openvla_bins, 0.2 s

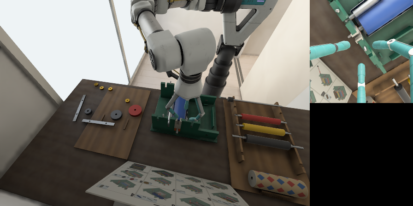R 118 44 560, 10 58 81, 97 -24 6, 49, tips 0 -31 200, 26 15 200, -26 15 199. Base. Camera 644, -4 -63 -77

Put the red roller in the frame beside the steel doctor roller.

168 123 130 126 125 128 87 128 127 128 129 129 128 127 129 128 128 128 128
